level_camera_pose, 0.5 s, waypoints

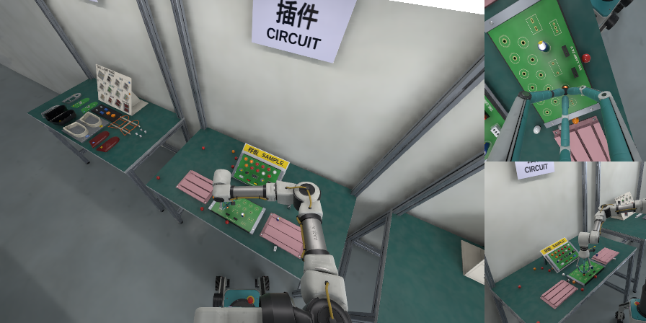R -92 1063 461, 1 100 2, -100 1 -9, 7, tips 0 -9 200, 10 6 199, -9 5 200. Base. Camera 1881, 0 81 58, 100 0 0
R477766365501600502400501491007t500500500i500500500m500500500 B500500500

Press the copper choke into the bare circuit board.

R477769365500600500400500491000t500506500i494496500m506496500
